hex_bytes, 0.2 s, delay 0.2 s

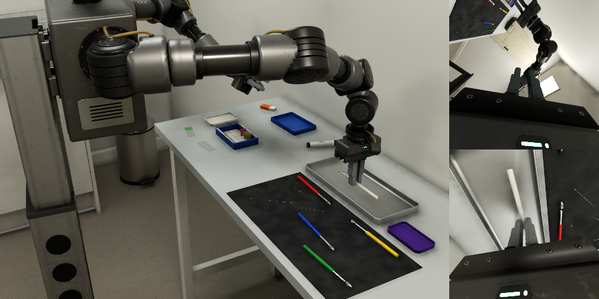R 322 705 1187, 0 100 0, -90 0 -43, 7. L 94 521 1441, 40 0 -92, 51 -83 23, 16. Camera 751, -1 45 89, 100 3 0

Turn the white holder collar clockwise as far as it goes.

7FF80186A800800800FFB800800800800800800DAB
